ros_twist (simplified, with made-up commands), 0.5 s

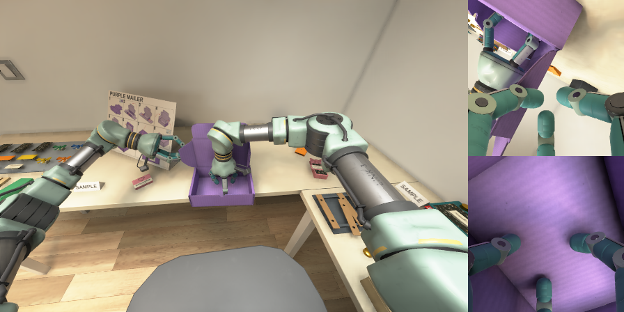R 517 -20 18, 0 1 -100, -47 88 1, 57, tips 0 -38 147, 32 17 147, -32 16 147. L 592 130 136, 0 -91 -42, 50 37 -79, 17, tips 0 21 143, 13 -4 140, -13 -7 141. Base. Head -7 40. Camera 108 -7 517, 76 -9 -65, -12 -99 0

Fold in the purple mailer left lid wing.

right_twist: {linear: {x: 0.000, y: -0.001, z: 0.000}, angular: {x: 0.00, y: 0.00, z: 0.00}}
right_gripper: {position: 0.065}
right_thumb: {thumb_x: 0.000, thumb_y: 0.001, thumb_z: 0.002}
right_index: {index_x: 0.001, index_y: 0.002, index_z: 0.000}
right_middle: {middle_x: 0.001, middle_y: 0.004, middle_z: -0.002}
left_twist: {linear: {x: -0.016, y: -0.093, z: 0.001}, angular: {x: 0.00, y: 0.00, z: -0.03}}
left_gripper: {position: 0.059}
left_thumb: {thumb_x: 0.000, thumb_y: 0.000, thumb_z: 0.000}
left_index: {index_x: 0.019, index_y: -0.016, index_z: 0.003}
left_middle: {middle_x: 0.000, middle_y: 0.000, middle_z: 0.000}
cmd_vel: {linear: {x: 0.000, y: 0.000}, angular: {z: -0.003}}
head: {pan: 0.00, tilt: 0.00}
